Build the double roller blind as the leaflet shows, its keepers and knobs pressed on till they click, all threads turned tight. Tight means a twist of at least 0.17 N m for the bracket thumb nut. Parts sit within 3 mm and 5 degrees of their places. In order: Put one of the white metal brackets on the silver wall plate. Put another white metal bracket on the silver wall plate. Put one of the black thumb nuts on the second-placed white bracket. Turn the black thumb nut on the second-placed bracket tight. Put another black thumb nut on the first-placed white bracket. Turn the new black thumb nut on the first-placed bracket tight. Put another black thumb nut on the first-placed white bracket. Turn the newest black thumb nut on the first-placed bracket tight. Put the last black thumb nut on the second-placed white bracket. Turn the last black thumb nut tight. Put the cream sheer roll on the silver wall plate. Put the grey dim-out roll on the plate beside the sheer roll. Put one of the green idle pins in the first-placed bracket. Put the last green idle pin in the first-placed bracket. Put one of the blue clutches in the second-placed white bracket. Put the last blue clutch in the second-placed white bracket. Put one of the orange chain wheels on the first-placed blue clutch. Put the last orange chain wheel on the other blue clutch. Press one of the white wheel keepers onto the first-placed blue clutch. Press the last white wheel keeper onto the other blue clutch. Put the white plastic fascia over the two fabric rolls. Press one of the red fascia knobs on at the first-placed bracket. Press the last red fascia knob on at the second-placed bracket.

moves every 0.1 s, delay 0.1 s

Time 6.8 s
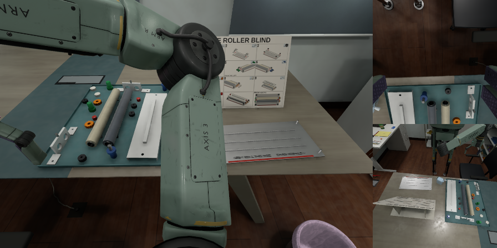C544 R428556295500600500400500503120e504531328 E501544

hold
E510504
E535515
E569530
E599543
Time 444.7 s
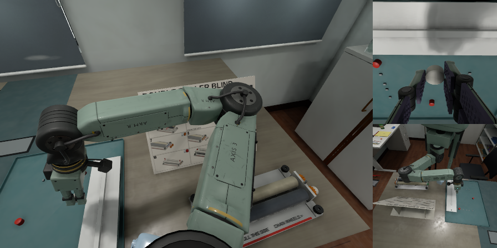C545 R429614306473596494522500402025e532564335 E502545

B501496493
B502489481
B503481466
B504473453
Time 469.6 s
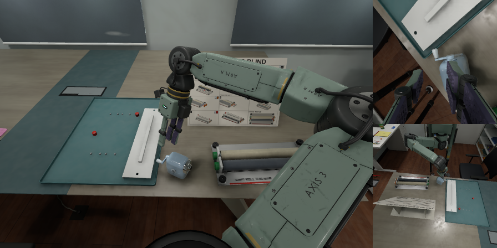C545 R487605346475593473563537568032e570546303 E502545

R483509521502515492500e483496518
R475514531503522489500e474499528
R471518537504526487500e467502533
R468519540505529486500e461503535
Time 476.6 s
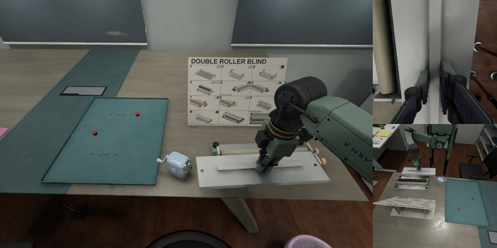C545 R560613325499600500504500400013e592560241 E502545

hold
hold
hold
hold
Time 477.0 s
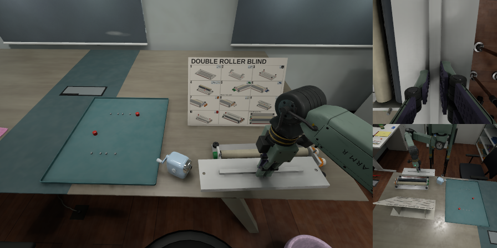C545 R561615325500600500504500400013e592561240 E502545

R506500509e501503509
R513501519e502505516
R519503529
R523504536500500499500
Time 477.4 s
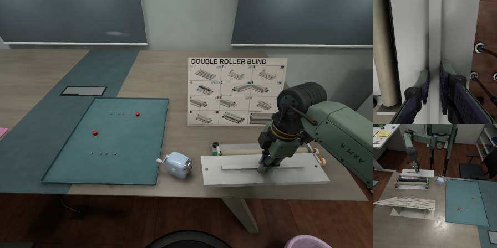C545 R565616332499600499504499400013e593562246 E502545

R525504539
R524504537
R520506530
R515507522
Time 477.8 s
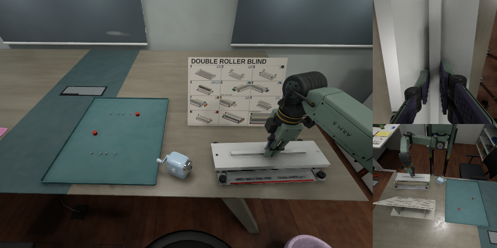C545 R575619347500600499504499400013e592563259 E502545

R508510512501499499500
R503511504
R500507500
hold
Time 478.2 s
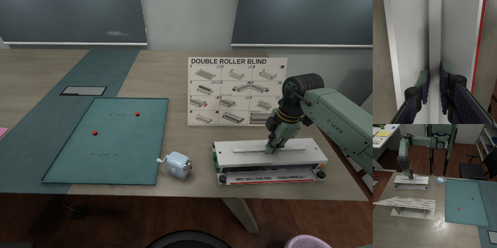C545 R577623350500600500505500400013e592565261 E502545

R500499500
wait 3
R499500500
R500503500
R500505500
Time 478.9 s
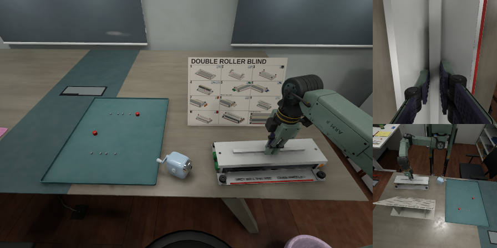C545 R577623350500600500505500400014e592565261 E502545

R500505500
R500507500
R500500500
hold
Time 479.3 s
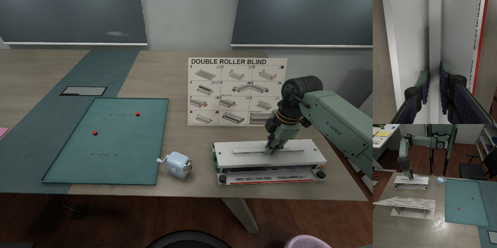C545 R577623351500600500505500400013e592565262 E502545

hold
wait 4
R500501500
R500502500
hold
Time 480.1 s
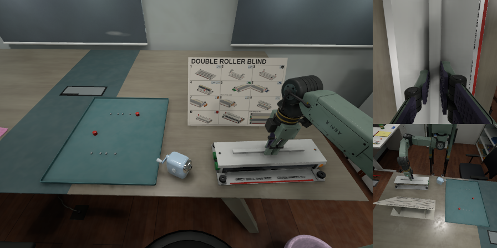C545 R577623351500600500505500400013e592565262 E502545

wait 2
R500503499
hold
R499502500
R499502501
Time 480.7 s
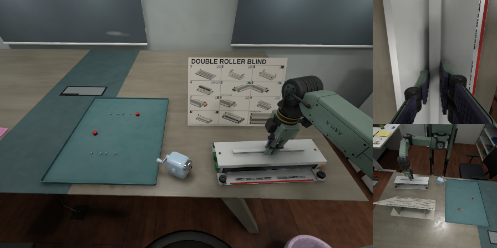C545 R577623351500600500505500400013e592565261 E502545

R500503501
hold
R501502500
hold
R502502500
hold
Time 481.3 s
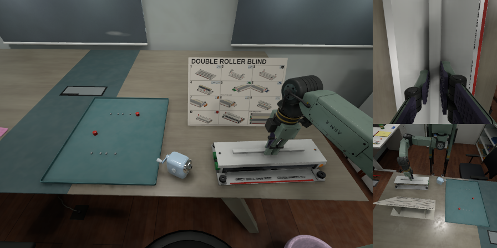C545 R577623351500600500505500400013e592565262 E502545

R501503499
hold
hold
R499500500500501500500
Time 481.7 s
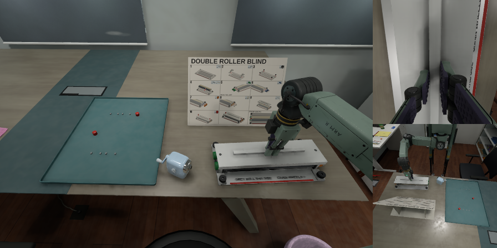C545 R578624350501600500505500400013e592566261 E502545

R500502500500501499500
R500503500
R500502500500500499500
R500503500
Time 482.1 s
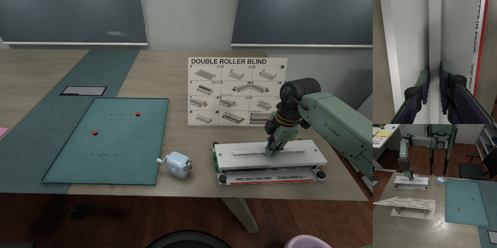C545 R578625350502600500504500400013e592566261 E502545

R500503501500500499500
hold
R501503501
R501503500
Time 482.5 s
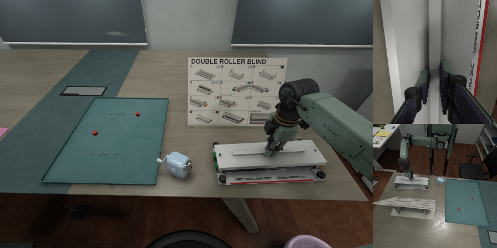C545 R578626350502600500505500400013e592566262 E502545

R501503500
R500503500
R500502500500500500500
R500501500
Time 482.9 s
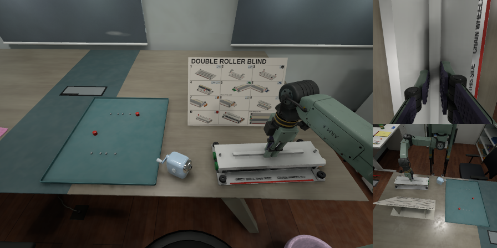C545 R578627350502600500504500400013e592566261 E502545

R500501500
R500502500500500501500
hold
R500503500
R500504500500500500500
R500503500500500499500
hold
R500503500500500498500
R500500500500500500500
hold
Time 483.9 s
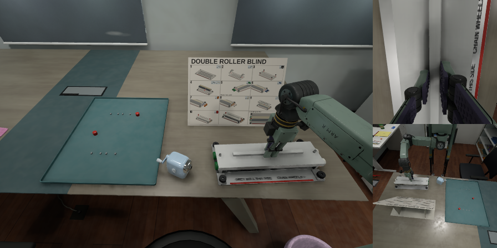C545 R578627350503600500505500400014e592566262 E502545

hold
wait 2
R500500500500500501512
hold
hold
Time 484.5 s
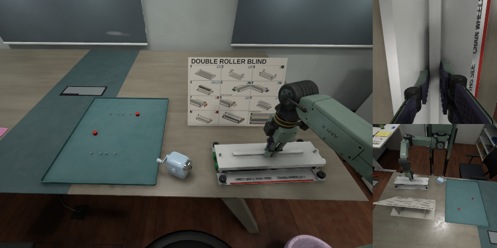C545 R578627350502600500505500400019e592566261 E502545

hold
hold
hold
R499488501
R495476501500499500508
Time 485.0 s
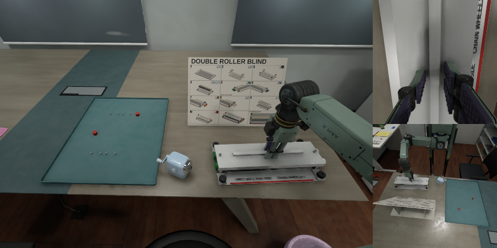C545 R578627350502600500504500400026e592565261 E502545

R479473504500497500500
R462477508500494500500
R449481511500492500500
R444482512499491500500
